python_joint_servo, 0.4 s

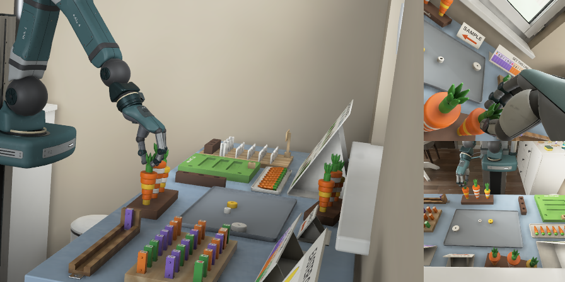R joints 23 5 131 4 0, 493 -170 138, 6 -2 -100, 92 -39 6, 17, tips 14 30 124, 24 61 125, 6 64 125. Torso joints 487. Base. Camera 1016 -1806 515, -22 96 -18, 97 24 10
arm.servo_j([0.408, 0.080, 2.288, 0.067, -0.001])
arm.gripper.move(0.017)
arm.move_thumb(0.014, 0.030, 0.124)
arm.move_index(0.024, 0.061, 0.125)
arm.move_middle(0.006, 0.064, 0.125)
torso.move(0.487)
base.move(0.000, 0.000, 0.000)

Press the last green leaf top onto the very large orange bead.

arm.servo_j([0.408, 0.056, 2.278, 0.100, -0.001])
arm.gripper.move(0.046)
arm.move_thumb(0.015, 0.016, 0.125)
arm.move_index(0.024, 0.077, 0.125)
arm.move_middle(0.006, 0.078, 0.125)
